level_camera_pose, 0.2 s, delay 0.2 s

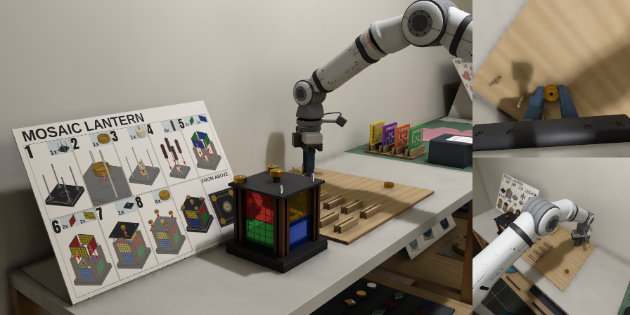R 192 400 1398, 0 100 0, 10 0 -99, 22. Camera 423, -1 24 97, 100 2 0
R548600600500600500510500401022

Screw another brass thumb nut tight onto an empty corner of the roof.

R548593592500600500524500403012
